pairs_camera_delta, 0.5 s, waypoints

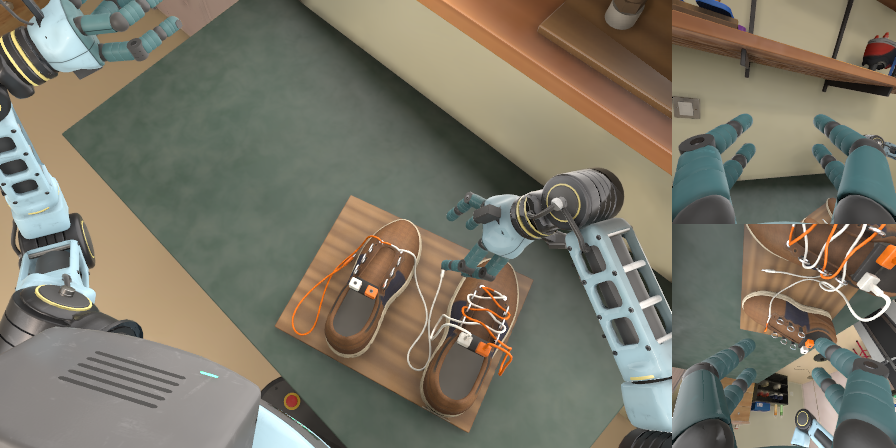R 191 29 805, -43 26 86, -17 91 -37, 61, tips 19 -37 131, 19 40 131, -19 40 131, -19 -40 131. L -210 -260 600, 86 -50 8, 46 71 -52, 63, tips 19 38 131, 19 -41 131, -19 -41 131, -19 41 131. Base. Camera 1025, -6 -38 -92

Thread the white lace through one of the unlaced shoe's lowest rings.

R: position x=-6 y=-8 z=+22 rotation rx=-0.4 ry=+3.7 rz=+1.0 grip=-38 thumb thumb_x=+0 thumb_y=+17 thumb_z=+0 index index_x=+0 index_y=-22 index_z=+0 middle middle_x=+0 middle_y=-22 middle_z=+0 ring ring_x=+0 ring_y=+22 ring_z=+0 | L: position x=+22 y=-43 z=+19 rotation rx=+26.1 ry=-10.9 rz=-14.1 grip=-42 thumb thumb_x=+0 thumb_y=-22 thumb_z=+0 index index_x=+0 index_y=+23 index_z=+0 middle middle_x=+0 middle_y=+23 middle_z=+0 ring ring_x=+0 ring_y=-23 ring_z=+0 | base forward=+0 left=+0 turn_left=+0.0
